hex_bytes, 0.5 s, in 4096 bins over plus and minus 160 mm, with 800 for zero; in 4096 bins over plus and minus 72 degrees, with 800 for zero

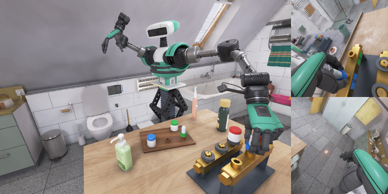R -213 -3 949, 0 100 0, -89 0 -46, 96, tips 15 -12 123, 21 106 124, 4 106 125, -13 107 122, -28 104 102. L 325 320 357, -1 100 -1, 26 1 97, 24, tips 18 -27 125, 23 -65 126, 6 -66 126, -10 -43 56, -22 -42 51. Base. Camera 1393, -2 34 94, 100 7 0

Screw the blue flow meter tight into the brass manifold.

8008008008008008000008008008008008008008008008008008008008008008008057F37F57FE8018A8E9B7E07E07E980080E7EF7FF80B7F2800800800800800800800800800
